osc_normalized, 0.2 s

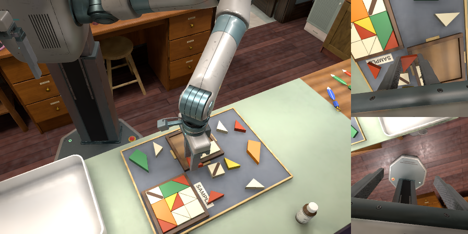R 361 23 319, 0 0 -100, 0 -100 0, 128. L 497 513 67, 1 0 -100, -96 -28 -1, 41. Base. Camera 923 447 776, -65 3 -76, 4 100 0

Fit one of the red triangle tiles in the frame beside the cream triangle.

[0.000, 0.000, 0.000, 0.000, 0.000, 0.000, -1.00, -0.083, -0.044, -0.030, 0.003, -0.003, 0.102, 0.48, 0.000, 0.000, 0.000]
